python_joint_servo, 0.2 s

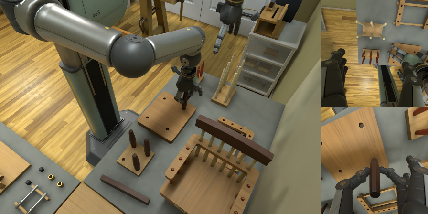R joints 88 2 -108 90 -71 -2 105, 457 48 97, 0 1 -100, 30 95 1, 17, tips 0 -18 144, 23 78 145, 0 17 146, -23 78 145. L joints 130 37 -126 109 -70 26 -114, 513 227 318, 0 0 -100, 0 -100 0, 126, tips 0 76 145, 23 -74 147, 0 -74 147, -23 -74 147. Torso joints 816. Base. Camera 694 -522 823, -33 52 -79, 84 54 0
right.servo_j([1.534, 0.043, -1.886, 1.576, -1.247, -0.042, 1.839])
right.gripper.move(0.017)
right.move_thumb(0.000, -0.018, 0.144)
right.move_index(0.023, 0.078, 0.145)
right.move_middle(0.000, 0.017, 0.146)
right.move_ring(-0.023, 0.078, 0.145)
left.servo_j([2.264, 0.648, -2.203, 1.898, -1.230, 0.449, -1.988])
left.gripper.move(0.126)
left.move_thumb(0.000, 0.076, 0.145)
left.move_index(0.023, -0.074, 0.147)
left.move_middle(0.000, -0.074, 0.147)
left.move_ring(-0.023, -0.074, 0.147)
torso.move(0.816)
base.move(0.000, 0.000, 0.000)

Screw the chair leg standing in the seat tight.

right.servo_j([1.555, 0.041, -1.885, 1.586, -1.251, -0.025, 2.305])
right.gripper.move(0.002)
right.move_thumb(0.000, 0.013, 0.127)
right.move_middle(0.000, -0.028, 0.114)
left.servo_j([2.280, 0.646, -2.200, 1.891, -1.243, 0.469, -1.995])
torso.move(0.806)
